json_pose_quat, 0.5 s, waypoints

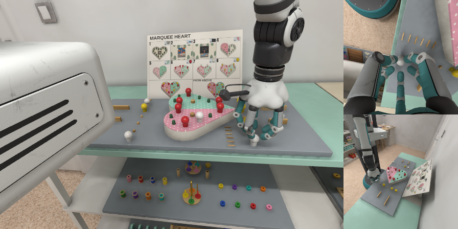R 507 -234 870, 0 0 -100, 93 -36 0, 33, tips 0 -24 146, 23 -7 146, 15 20 147, -15 20 146, -23 -7 146. Base. Camera 58 -228 1179, 75 42 -52, 45 -89 -8
{"arm": {"position": [0.507, -0.234, 0.870], "rotation": [0.000, -0.824, -0.567, -0.002], "gripper": 0.033, "thumb": [0.000, -0.024, 0.146], "index": [0.023, -0.007, 0.146], "middle": [0.015, 0.020, 0.147], "ring": [-0.015, 0.020, 0.146], "little": [-0.023, -0.007, 0.146]}, "base": [0.000, 0.000, 0.000]}

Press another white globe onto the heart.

{"arm": {"position": [0.507, -0.234, 0.847], "gripper": 0.020, "thumb": [0.000, -0.016, 0.146], "index": [0.016, -0.006, 0.146], "middle": [0.009, 0.013, 0.147], "ring": [-0.009, 0.014, 0.146], "little": [-0.015, -0.005, 0.146]}}
